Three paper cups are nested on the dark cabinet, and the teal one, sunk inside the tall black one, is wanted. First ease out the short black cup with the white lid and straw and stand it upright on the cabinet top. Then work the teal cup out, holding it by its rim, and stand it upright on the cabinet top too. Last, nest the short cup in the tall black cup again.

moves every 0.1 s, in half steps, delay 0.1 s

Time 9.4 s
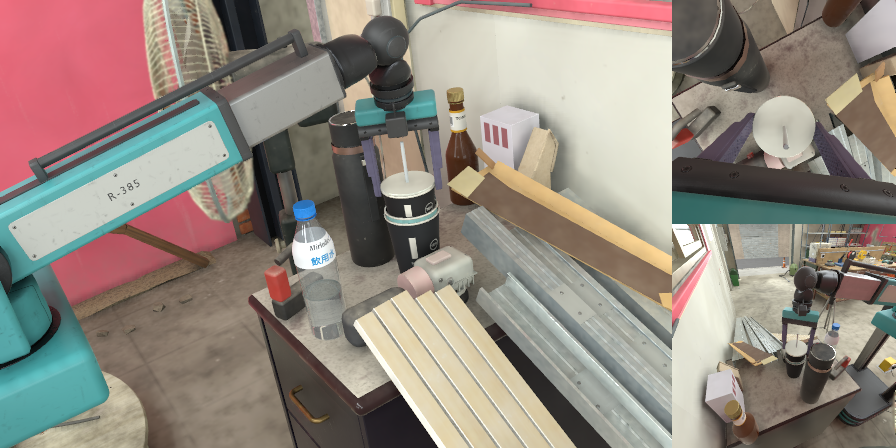C527 R508635535502598519599500490094e484571512

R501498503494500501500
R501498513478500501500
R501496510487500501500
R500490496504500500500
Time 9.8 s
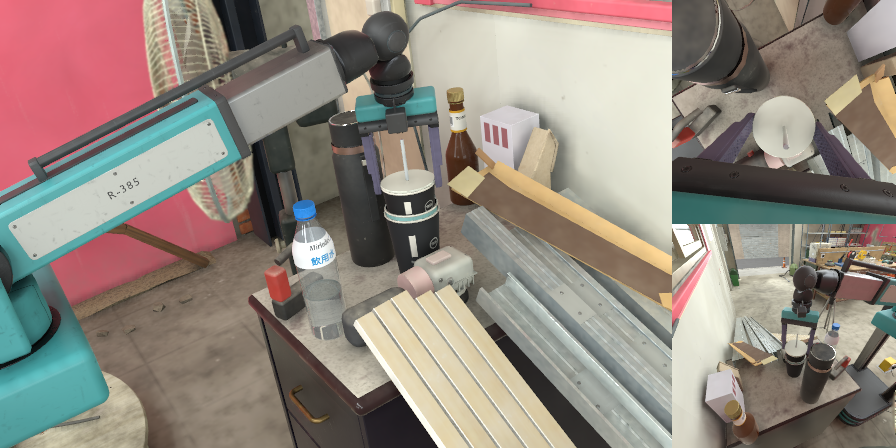C527 R508635537501599513599500490094e485570517

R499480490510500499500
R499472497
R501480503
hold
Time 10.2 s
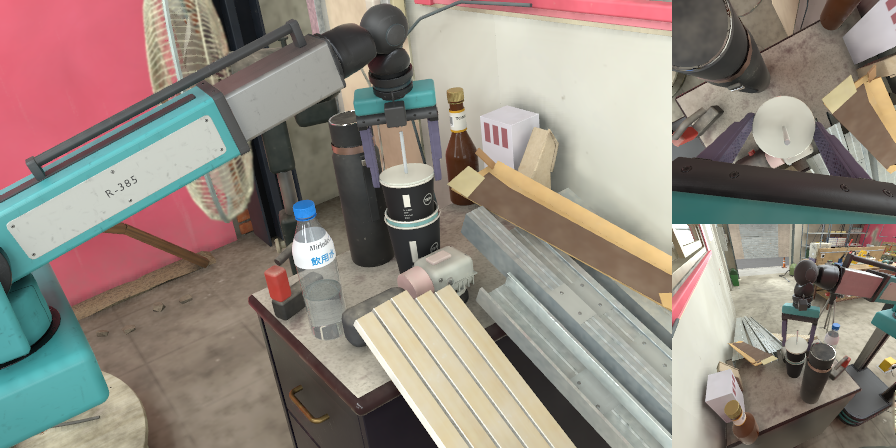C527 R508630536502598517599500490095e485567513

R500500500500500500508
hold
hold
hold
